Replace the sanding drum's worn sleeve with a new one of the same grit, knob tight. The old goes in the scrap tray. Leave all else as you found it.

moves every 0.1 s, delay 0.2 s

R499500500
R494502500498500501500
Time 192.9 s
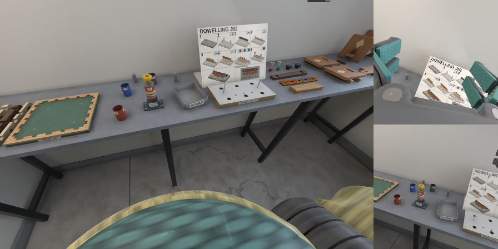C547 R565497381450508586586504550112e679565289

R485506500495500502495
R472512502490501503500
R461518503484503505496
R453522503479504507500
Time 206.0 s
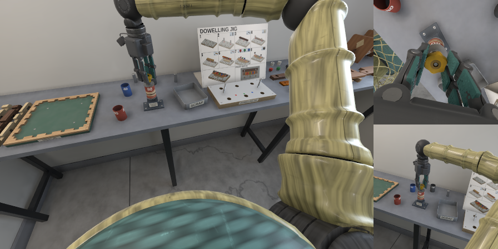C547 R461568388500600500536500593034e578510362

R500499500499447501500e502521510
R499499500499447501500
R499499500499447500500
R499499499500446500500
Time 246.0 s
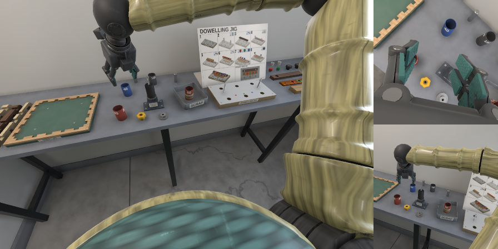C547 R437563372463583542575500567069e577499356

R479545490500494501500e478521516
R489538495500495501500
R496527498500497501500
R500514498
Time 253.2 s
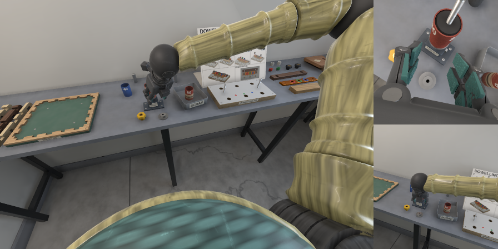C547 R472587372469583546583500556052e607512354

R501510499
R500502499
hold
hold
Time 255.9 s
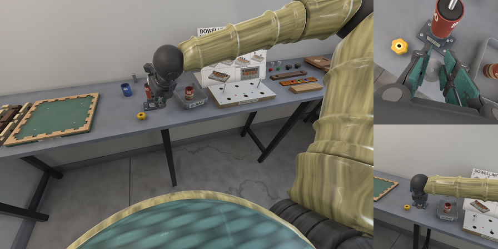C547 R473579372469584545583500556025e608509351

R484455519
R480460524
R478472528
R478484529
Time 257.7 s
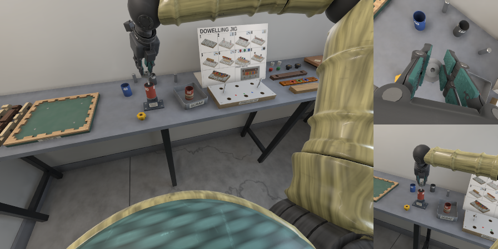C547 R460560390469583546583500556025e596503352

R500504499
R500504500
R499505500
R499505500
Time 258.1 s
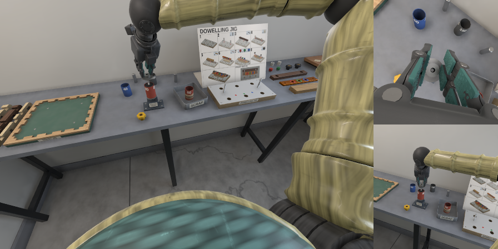C547 R460562390469583546583500556025e597503353

R500505499
R500505499e501505503
R500505500
R500505500
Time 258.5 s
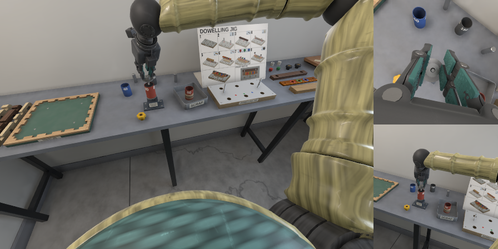C547 R460564390469583546583500556025e596505354

R500505500
R500505499
R500505500
R500505500
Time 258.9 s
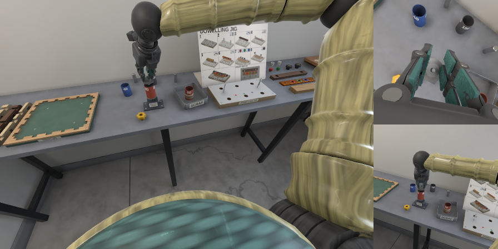C547 R460566390469583546583500556025e596506354

R500505500
R500505499
R499505499
R499504499
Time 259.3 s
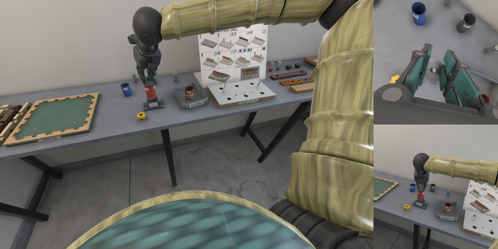C547 R460569390469583546583500556025e596506355

R500503500
hold
R500500500
hold
hold
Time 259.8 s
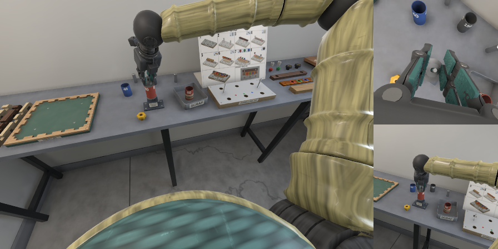C547 R460570390469583546583500556025e596507355

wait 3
R499500500500499500515
hold
R500500500
hold
R500495499
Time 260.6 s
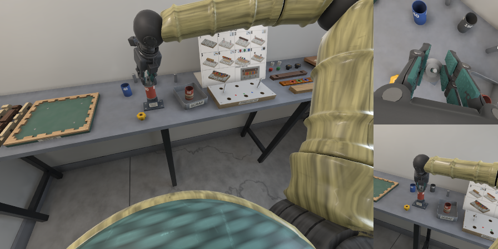C547 R460570390469583545582500557040e596507355

R500484499
R499475497500497497500
R496474491501489492500
R493480485502481487504
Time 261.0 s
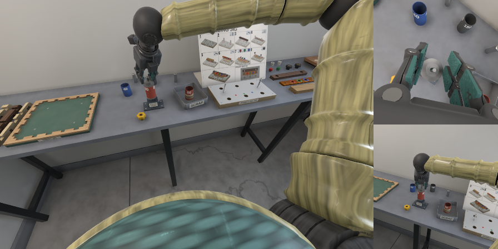C547 R460565389469584545582500557040e596504353

R492489480502477485500
R491496477502476484503
R492502478501475485500
R492507479500474485500e485504508
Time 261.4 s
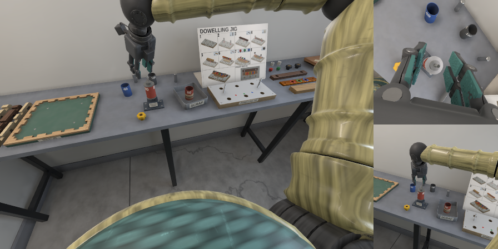C547 R457558383473588539562484577046e591500353

R493512482500473486500
R494514484500473487504
R495515485499473487500
R496516488499473488500
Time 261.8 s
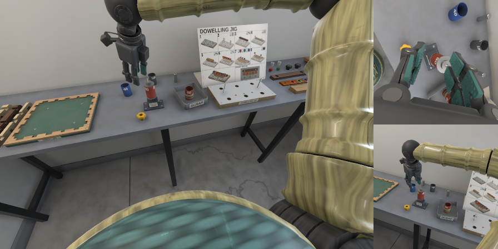C547 R454562374479593531522474594049e585502356

R496518490498472489500
R497519491497473489504
R497519492497472490500
R497520493497472491500
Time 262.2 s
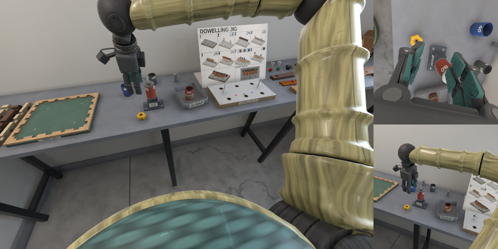C547 R452569369485597522479476595053e580506360

R498520494497472492500
R499522495496472492505e490521513
R499523495496472492500e490523513
R499524496495471493500
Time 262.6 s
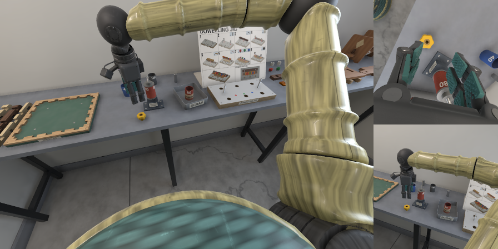C547 R451578366491599512439485578058e575514365

R499525497495472495500
R500525498495476496500
R500520499497482497500
R499513499498489498503
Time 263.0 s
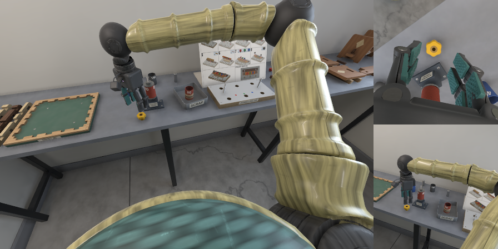C547 R451588365497600503412496547060e572523370

R499506499499495499500
hold
hold
hold
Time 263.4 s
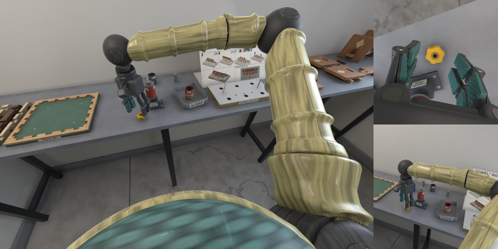C547 R451593365500600500406500534063e570526371

hold
hold
R501510500500500500490
R502519499500500500487
R501522500
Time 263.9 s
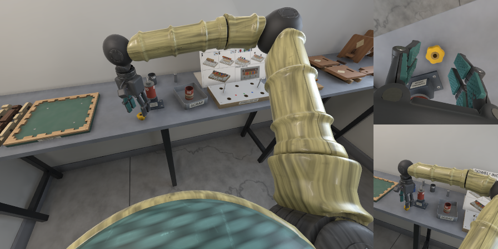C547 R451595365500600500406500534059e570527371

R500516500
R499509499
hold
R500500500
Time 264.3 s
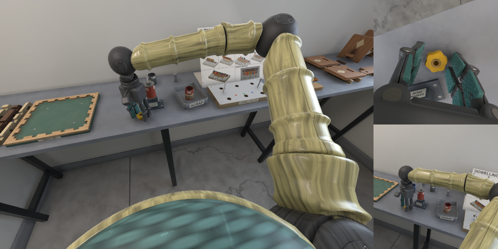C547 R451602364500600500406500534050e570530372

R500500500500500500482
R500500500
hold
hold
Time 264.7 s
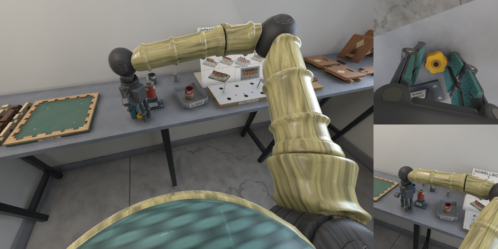C547 R451602364500600500406500534034e570530372

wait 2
R500494500
R500486500500499500500
R500470501500491500500
R500457502500482500500
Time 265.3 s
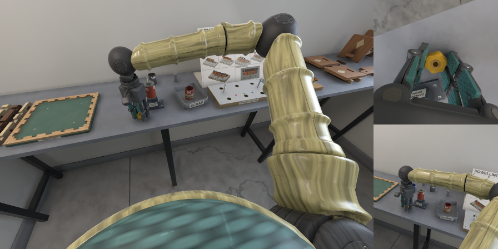C547 R452599365500600500406500534034e571528372

R502451505500474500500e504490496
R503450508500469499500e504493497
R504452512500468500500
R505456515500468500500
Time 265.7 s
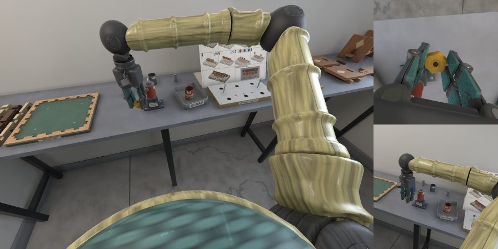C547 R452580367500600500400500498034e572524370

R508459521500468500500
R511463527500468499500
R513471533500470499500
R514482535500474500500
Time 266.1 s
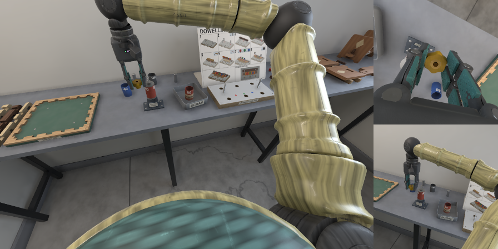C547 R456561376500600500412500452034e574522369

R511497528500481500500
R506508517501489500500
R502508507501495500500
hold
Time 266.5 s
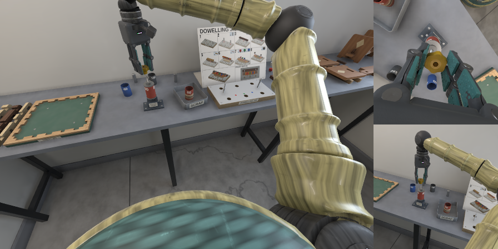C547 R461559387500600500429499429034e577525370

R500500500
hold
hold
R500502500
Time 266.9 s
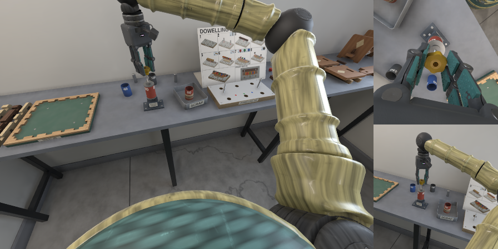C547 R461559388500600500430500428034e577526370

R501504500
R501505500
R500505500
R499505500
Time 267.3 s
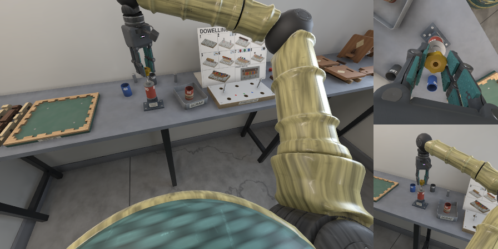C547 R461561388500600500430500428034e578527370

R499505500
R500505500
R500505500
R500505499
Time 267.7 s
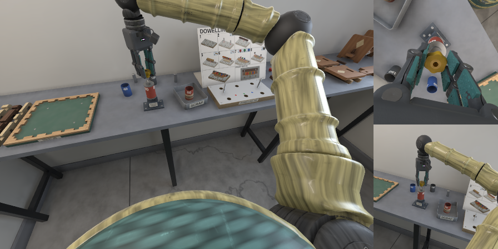C547 R461563388500600500430500428034e578528370

R500505499
R500505500
R500504500
R499504500
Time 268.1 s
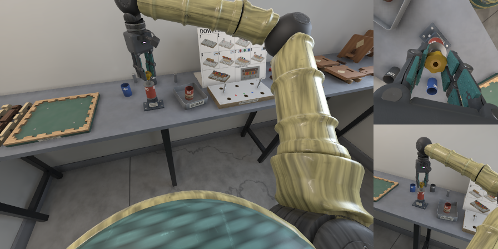C547 R461565388500600500430500428034e578529371

R499504499
R500503499
hold
hold
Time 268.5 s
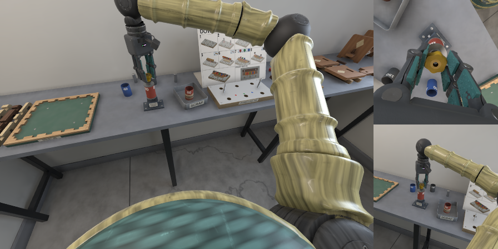C547 R461567388500600500430500428034e578529371

R499501500500517500500
R499501500500536500500e500494498
R499501500500547500500
R500501500500551500500
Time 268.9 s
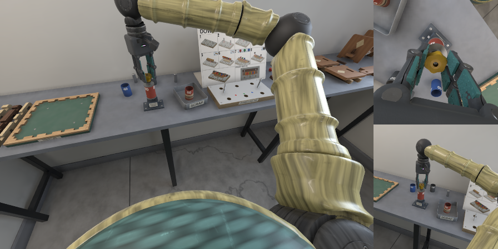C547 R461567388500600500415500448034e578528370

R500501500500553499500
R500501500500554499500
R500501500500554500500
R500501500501554500500e501487494
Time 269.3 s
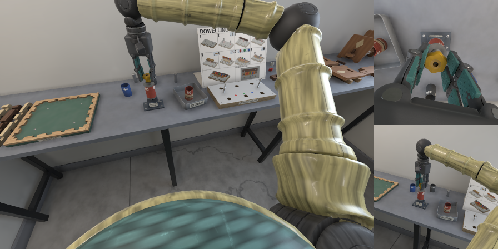C547 R461567388500600500403500523034e578521368

R500501500501553499500
R500501500500554500500
R500501500500553500500
R500501500500553500500
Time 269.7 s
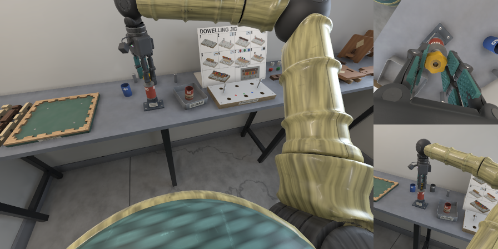C547 R461567388500600500449500586034e579514365

R500501500500554499500
R500501500500554499500
R500501500500554499500
R500501500501555499500
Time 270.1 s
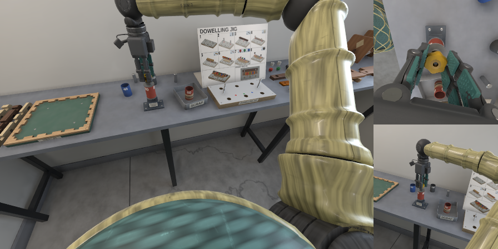C547 R461567388500600500525501597034e578506360

R500501500501555499500e495480488
R500501500500556500500
R500501500500557500500
R500501500501556499500
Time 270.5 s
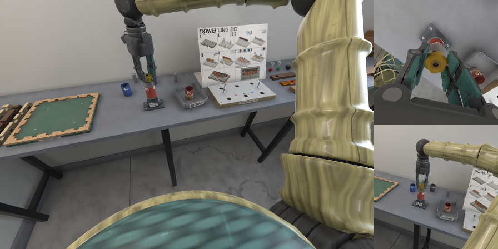C547 R461567388499600500588501547034e576497355

R500501500501556499500
R500501500500556499500
R500501500500556499500
R500501500500556499500
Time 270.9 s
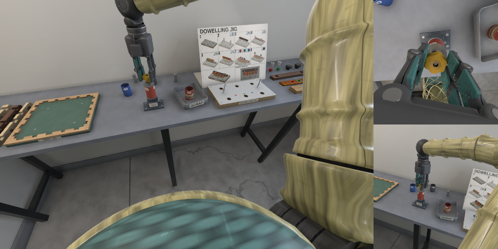C547 R461567388499600500594500466034e572487348

R500501500501554499500
R501501500501548499500
R501501500500536499500
R501501500500518499500
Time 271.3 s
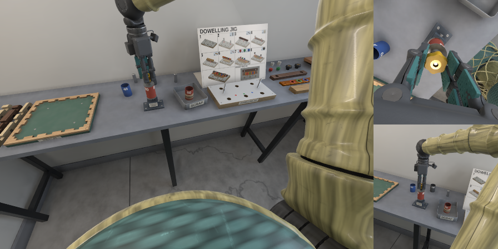C547 R461567388499600500543500410034e565476339

R501501500500505499500
hold
hold
R500500500500500500500
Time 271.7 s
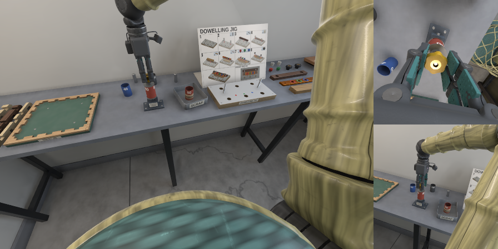C547 R461567388499600500527500404034e564474336

hold
hold
hold
R500500500500500500500
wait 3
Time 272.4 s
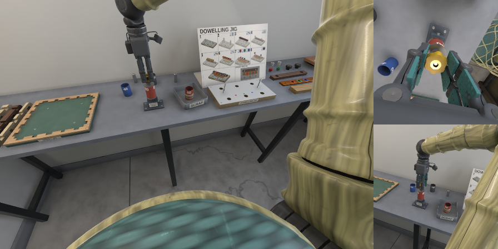C547 R461567388499600500526500404034e564474336

R500500500500500500515
hold
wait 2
R500500500500496500500
R500500500500481499500
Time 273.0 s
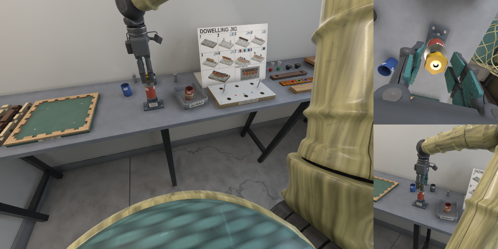C547 R461567388499600500526500403049e564474336

R500500500500465499500
R500501500500453500500
R500500500500447500500
R500500500500445500500
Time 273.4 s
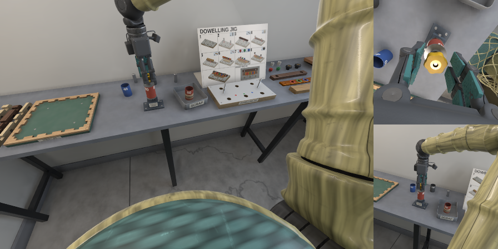C547 R461567388500600500559500419049e568480342

R499500499499444500500
R500500499499444500500
R500500500500443501500
R499500500500444501500
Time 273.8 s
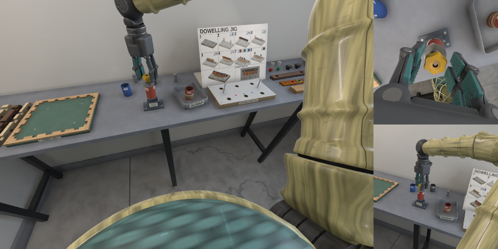C547 R461568388500600500599500488049e573491350

R499500500500444500500
R499500500500444500500
R500500499499445500500
R500500499499445500500
